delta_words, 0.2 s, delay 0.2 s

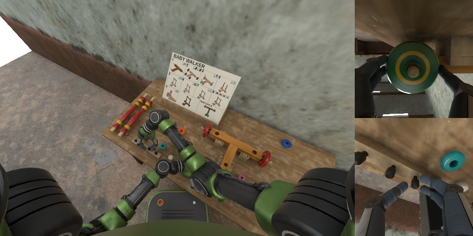R -164 784 299, -4 95 -31, 99 7 8, 22, tips 0 -20 145, 12 19 147, -12 19 147. L 149 779 123, 82 34 -46, 51 -9 85, 92, tips 0 53 145, 12 -56 146, -12 -56 146. Base. Head 0 57. Camera 841, 0 84 54, 100 0 0

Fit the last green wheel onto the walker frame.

R down 4 close 9t500505500i500495500m500495500 L right 0 close 14t500492501i500507501m500507501 B500500500
